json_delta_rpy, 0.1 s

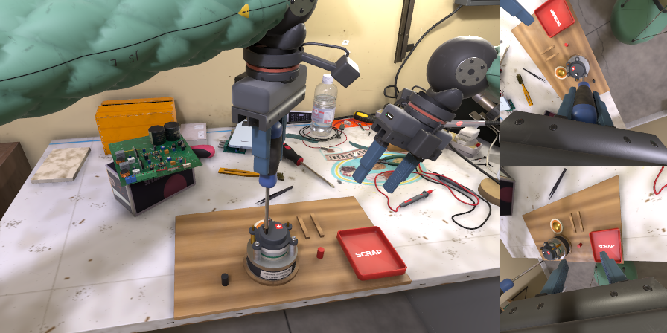R 627 -362 923, 15 39 -91, -33 -84 -42, 60. L 665 -163 1010, 0 0 -100, -47 88 0, 29. Camera 342 65 1261, 71 -43 -56, -52 -86 1

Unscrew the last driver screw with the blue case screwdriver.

{"left": {"position": {"x": 1.1, "y": 2.0, "z": -0.1}, "rotation": {"roll": 0.0, "pitch": 0.1, "yaw": -11.6}, "grip": 0.00}}
